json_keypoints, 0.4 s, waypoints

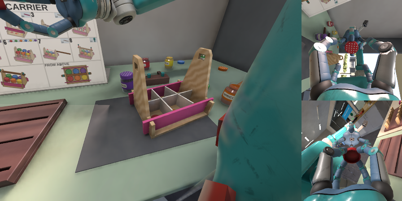R 396 -73 215, -18 98 -1, -1 -2 -100, 35, tips 0 -23 122, 25 0 122, 0 25 122, -24 0 122. L 386 -19 215, 17 -98 0, 70 12 70, 91, tips 0 52 123, 52 0 123, 0 -52 123, -52 0 123. Base. Head -49 38. Camera 134 -65 180, 52 -60 -61, -75 -66 0
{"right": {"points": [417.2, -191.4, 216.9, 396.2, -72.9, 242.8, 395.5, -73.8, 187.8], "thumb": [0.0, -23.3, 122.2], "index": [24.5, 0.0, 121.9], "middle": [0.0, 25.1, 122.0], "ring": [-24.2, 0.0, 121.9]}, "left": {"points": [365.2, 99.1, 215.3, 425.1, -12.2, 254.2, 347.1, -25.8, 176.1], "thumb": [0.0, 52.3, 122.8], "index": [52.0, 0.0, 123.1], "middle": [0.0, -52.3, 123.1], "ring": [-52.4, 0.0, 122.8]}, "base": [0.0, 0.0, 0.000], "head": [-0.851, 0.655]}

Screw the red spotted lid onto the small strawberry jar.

{"right": {"points": [415.1, -184.7, 217.1, 395.2, -66.2, 236.0, 394.4, -66.7, 195.4], "thumb": [0.0, 8.5, 100.1], "index": [-18.3, 0.0, 88.2], "middle": [0.0, -17.9, 88.2], "ring": [17.8, 0.0, 87.7]}, "left": {"points": [365.2, 98.9, 216.3, 424.8, -12.4, 255.0, 347.3, -26.0, 177.1], "index": [51.6, 0.0, 123.5], "middle": [0.0, -52.4, 123.0], "ring": [-52.8, 0.0, 122.8]}, "base": [-0.2, 0.0, 0.000]}
